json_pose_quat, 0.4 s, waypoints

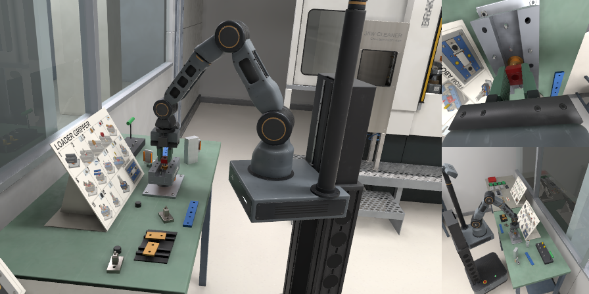R 404 -177 977, 0 -1 -100, -96 28 -1, 24. Base. Camera 512 1152 1516, -22 -91 -34, -98 21 6
{"arm": {"position": [0.404, -0.177, 0.977], "rotation": [0.002, 0.598, -0.801, 0.005], "gripper": 0.024}, "base": [0.000, 0.000, 0.000]}

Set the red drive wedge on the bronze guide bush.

{"arm": {"position": [0.404, -0.177, 0.967], "gripper": 0.012}}
